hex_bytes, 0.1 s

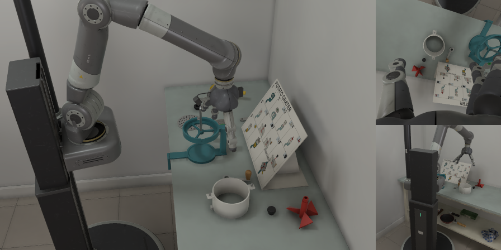R 92 853 1121, 0 100 0, -27 0 96, 152, tips 0 -93 176, 30 123 158, 0 90 178, -30 123 158. Base. Camera 1212, -2 60 80, 100 3 0

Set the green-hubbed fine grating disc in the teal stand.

7F281D80D8008008000008008107FF8008008008007F3800800800800800800800
